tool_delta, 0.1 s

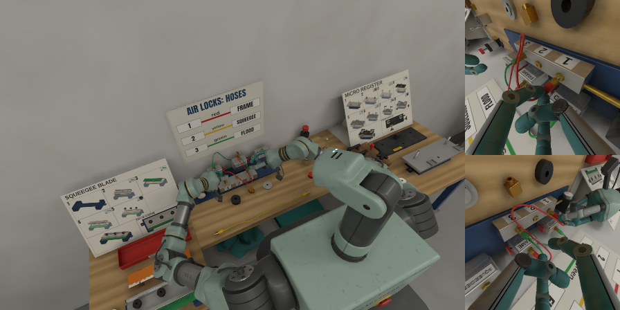R 3 854 741, -82 54 16, -54 -84 10, 28, tips 0 28 102, 16 9 147, -17 10 147. L -141 895 722, 47 56 68, -33 83 -46, 13, tips 0 -29 102, 7 -1 144, -7 -1 145. Base. Camera 986, -8 72 69, 99 11 0

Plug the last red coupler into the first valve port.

R500500500500500500501i500501500m500501500 L500514505499500500498t500501498i490504494m511507493 B500500500
